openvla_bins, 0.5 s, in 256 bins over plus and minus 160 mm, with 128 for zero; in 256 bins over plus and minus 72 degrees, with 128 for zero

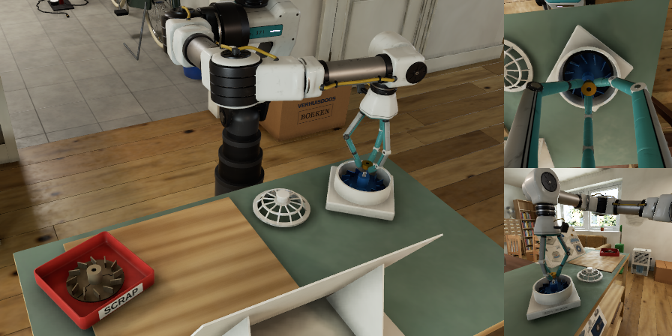R 281 -9 1303, -6 82 58, 99 11 -6, 21, tips 0 -15 198, 15 9 199, -16 10 199. Camera 826, 6 -82 -58

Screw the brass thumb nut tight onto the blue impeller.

127 139 136 128 128 128 10 128 128 128 128 128 128 128 128 128
